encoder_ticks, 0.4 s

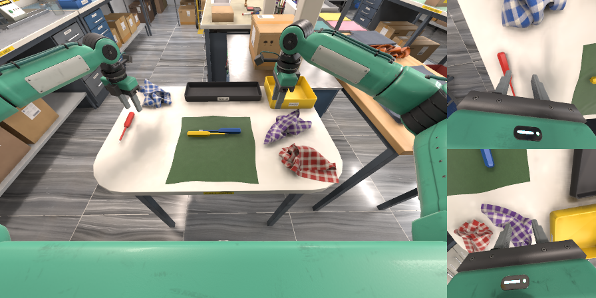R joints 88 37 -79 88 88 -100 -39, 651 -200 113, 0 0 -100, 100 0 0, 45. L joints 91 51 -88 86 90 -93 16, 658 357 82, 0 0 -100, -32 -95 0, 45. Torso joints 527. Base. Head 0 52. Camera 131 1 491, 61 0 -79, 0 -100 0
3050,2464,1154,3051,3052,910,1604,45,3085,2630,1048,3021,3074,993,2225,45,527,0,0,2048,2048,2640

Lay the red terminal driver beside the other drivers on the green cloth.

3060,2464,1148,3049,3060,909,1604,45,3093,2638,1021,2964,3076,1012,2333,45,521,0,0,2048,2047,2640
